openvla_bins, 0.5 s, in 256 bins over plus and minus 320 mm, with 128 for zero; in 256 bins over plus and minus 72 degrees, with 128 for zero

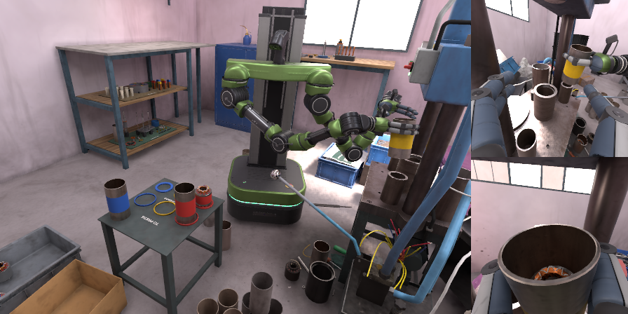R 690 -109 1039, 87 18 -46, -49 23 -84, 31, tips 0 -26 143, 12 22 143, -12 22 143. L 763 -196 1248, 0 51 -86, -100 -4 -2, 110, tips 0 64 145, 12 -63 147, -12 -63 147. Base. Camera 1119, 4 -89 -45

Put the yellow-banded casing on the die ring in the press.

160 127 141 130 128 131 33 128 128 128 128 128 128 128 128 128 128 128 128 128 128 128 223 128 128 128 128 128 128 128 128 128 128 128 128
